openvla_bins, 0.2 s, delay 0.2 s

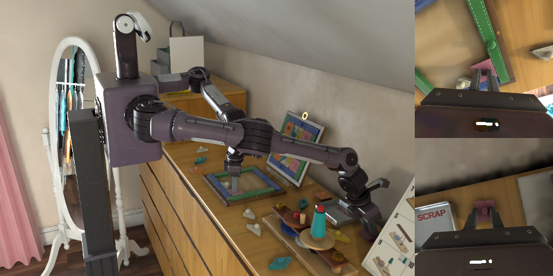R 525 292 1185, 43 81 41, 24 34 -91, 28. L 109 198 1448, 2 94 35, -13 35 -93, 14. Base. Camera 1759, -2 -94 -35

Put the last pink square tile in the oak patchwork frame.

128 128 128 128 128 128 0 128 129 128 128 128 128 66 128 128 128
